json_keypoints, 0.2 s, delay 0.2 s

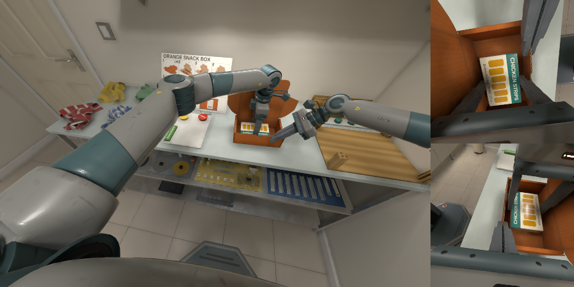R 632 -167 903, -2 66 -75, 100 3 0, 2. L 699 -87 897, 2 0 -100, -100 -4 -2, 92. Base. Head 10 48. Camera 134 12 1388, 66 12 -75, 18 -98 0
{"right": {"points": [635.0, -247.1, 992.9, 620.8, -167.7, 903.3, 643.2, -167.0, 903.2]}, "left": {"points": [696.0, -87.3, 1017.2, 642.6, -89.1, 895.9, 754.9, -84.9, 898.5]}, "base": [0.0, 0.0, 0.000], "head": [0.176, 0.837]}

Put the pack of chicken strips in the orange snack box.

{"right": {"points": [634.8, -247.3, 990.6, 621.8, -167.9, 901.0, 641.8, -167.3, 900.9]}, "left": {"points": [695.9, -87.4, 996.0, 647.3, -89.1, 874.8, 750.3, -85.4, 877.3]}, "base": [-0.2, 0.0, 0.000], "head": [0.178, 0.837]}
